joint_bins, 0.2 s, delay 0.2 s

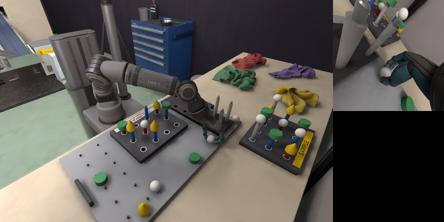R joints -150 -41 -117 85 -54 43 30, 594 138 30, 0 0 -100, 97 26 0, 26, tips 13 20 104, 20 58 105, 6 58 106. Torso joints 431. Base. Camera 799 -297 514, -57 55 -61, 70 71 -1

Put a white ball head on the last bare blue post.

146 144 144 137 141 135 125 35 128 128 128 128 128 128 128 128 128 128 128 128 128
